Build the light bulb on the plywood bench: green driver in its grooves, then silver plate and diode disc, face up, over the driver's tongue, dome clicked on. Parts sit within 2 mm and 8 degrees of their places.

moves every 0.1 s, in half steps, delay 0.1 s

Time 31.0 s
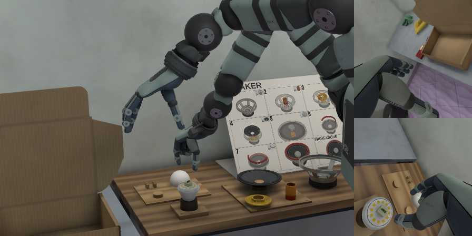C515 R503627616498600502430498572033t513508604i513570605m505537561r491534554e558521586 L489575521501600500600499497081t513510603i518411604m503411605r489410602e563515474

R489514599498482499500t500489500i500511500
R491514598500482500500t500490500i500509500
R492512596500482500500
R491516592500482500500
R494530576500484500500
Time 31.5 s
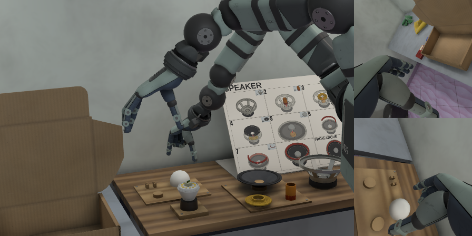C515 R500631643499600500419499559055t512494604i512585605m505537562r491533555e559525611 L488575521501600499600499497081t513510603i518411604m503411605r489410602e563515474

R495542553500488500500
R497542528
R499534508
R503518499
hold
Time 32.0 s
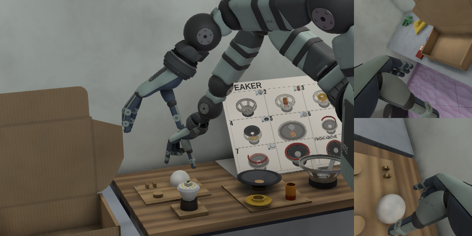C515 R498641654500600500415500553055t512493604i512585605m505537562r491533555e556534623 L488575521501600499600499497081t513510603i518411604m503411605r489410602e563515474

hold
hold
hold
hold
R501496496
hold
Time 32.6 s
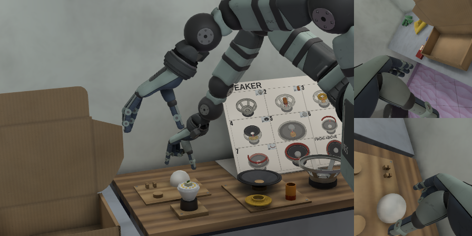C515 R499642654500600500415500553055t512493604i512585605m505537562r491533555e556535623 L488575521501600499600499497081t513510603i518411604m503411605r489410602e563515474

R501496496
hold
hold
R501508498500498500500t500503500i500499500
R501520498t500506500i500496500
R503526499i500496500
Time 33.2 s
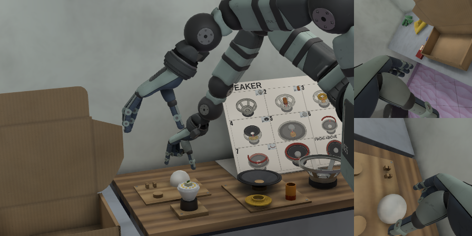C515 R498642654500600500415500552054t512494604i512584605m505537562r491533555e555535623 L488575521501600499600499497081t513510603i518411604m503411605r489410602e563515474

R503528497t500505500i500496500
R501526496t500505500i500496500
R501522498t500506500i500496500
R503518499t500506500i500496500
R503512499t500505500i500496500
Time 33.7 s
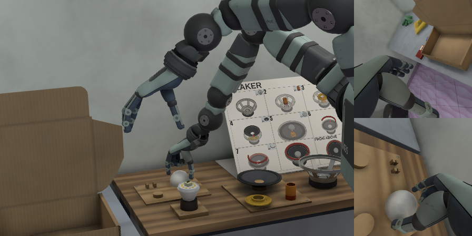C515 R498650654500600500415500552042t513503604i513577605m505537562r491533555e552541625 L488575521501600499600499497081t513510603i518411604m503411605r489410602e563515474

Rt500504500i500496500
Rt500504500i500496500
R501498496501500498500i500496500
Rt500502500
Rt500506500i500493500m500500497r500501498
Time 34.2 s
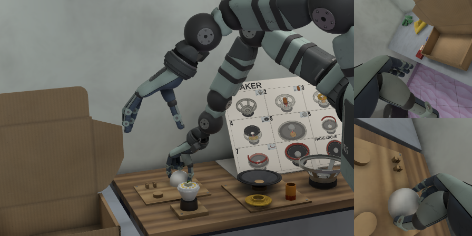C515 R498652654500600500415500552035t512508604i513573605m505537562r491533555e551542625 L488575521501600499600499497081t513510603i518411604m503411605r489410602e563515474

R503494499r500500497
R503474499t501508500i501492500
R503448499m500500497r500500498
R503426499r500500498
R503412497m500500497r500500498
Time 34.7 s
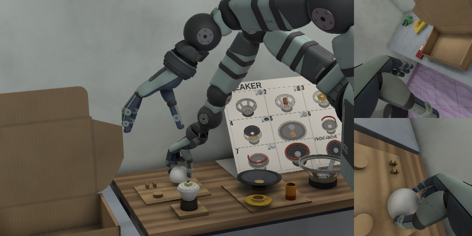C515 R498646653500600500415500552034t513508605i513572605m505537559r491534552e553538624 L488575521501600499600499497081t513510603i518411604m503411605r489410602e563515474

R504408489
R505412478m500500498r500501498
R509430453
R512450426
R513474409
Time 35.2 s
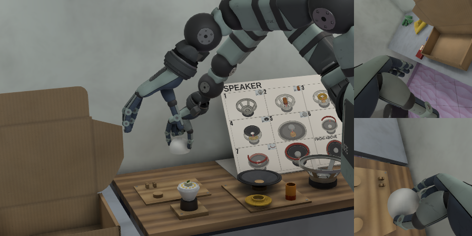C515 R499624648500600500415500552034t513508605i513572605m505537555r491535549e564523615 L488575521501600499600499497081t513510603i518411604m503411605r489410602e563515474

R513494403
R513502401
R515504402498500499500
R515504408
R512502418
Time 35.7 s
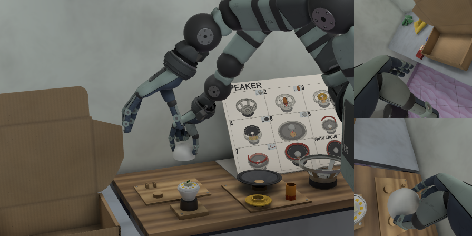C515 R503621622501600500415501552034t513508605i513572605m505537555r491535549e565516598 L488575521501600499600499497081t513510603i518411604m503411605r489410602e563515474

R509500434
R507500452
R506500477
R504500493
hold
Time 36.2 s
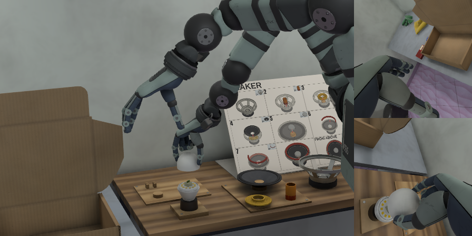C515 R505622606501600500415501552034t513508605i513572605m505537555r491535549e565515587 L488575521501600500600499497081t513510603i518411604m503411605r489410602e563515474

hold
hold
hold
R499520502
R499540504
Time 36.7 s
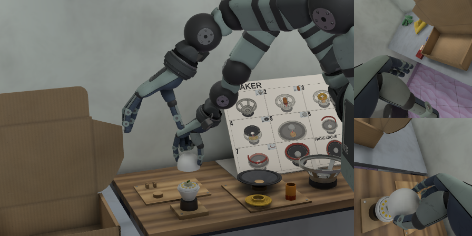C515 R505622606500600499415501552034t513508605i513572605m505537555r491535549e565515587 L488575521501600500600499497081t513510603i518411604m503411605r489410602e563515474

R499548504
R500544500
R503534499
R503522499
R503510499
